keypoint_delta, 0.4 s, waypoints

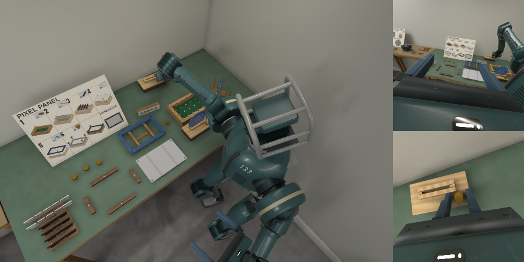R -131 1101 1060, -34 79 51, 84 0 55, 34. L 92 763 133, -76 7 64, 65 13 75, 110. Base. Camera 1157, 7 85 53, 100 -8 0

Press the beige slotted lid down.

R502475500496500498504500503 L500500500 B500500500
